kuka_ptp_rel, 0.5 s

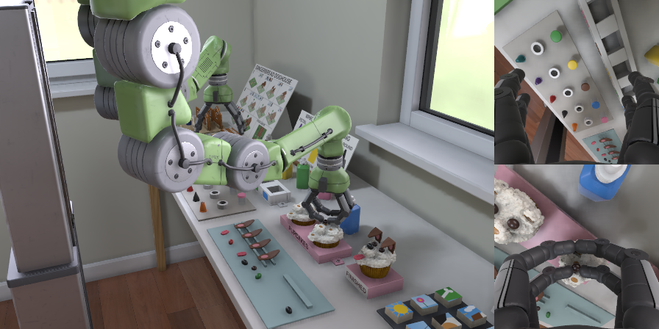R joints -26 2 56 38 144 113 -141, 523 19 65, 5 4 -100, 64 -77 0, 0, tips 18 -8 130, 18 5 130, -18 11 131, -18 -13 131. L joints 46 2 68 39 126 140 -130, 415 539 167, 0 0 -100, 86 -50 0, 126, tips 18 74 147, 18 -74 147, -18 -74 147, -18 74 147. Torso joints 787. Base. Camera -33 -890 639, 33 87 -37, 93 -36 -2

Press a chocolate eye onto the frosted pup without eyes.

R: PTP_REL {A1 0.05, A2 -0.27, A3 -0.77, A4 0.49, A5 0.79, A6 -1.52, A7 0.68}
R: GRIP(16.3)
R: SET_thumb({thumb_x 0.0, thumb_y -9.8, thumb_z 0.6})
R: SET_index({index_x 0.0, index_y 13.6, index_z 1.7})
R: SET_middle({middle_x 0.0, middle_y 8.6, middle_z 1.2})
R: SET_ring({ring_x 0.0, ring_y -6.9, ring_z 1.4})
L: PTP_REL {A1 -0.03, A2 0.07, A3 -0.05, A4 -0.04, A5 0.00, A6 -0.01, A7 0.04}
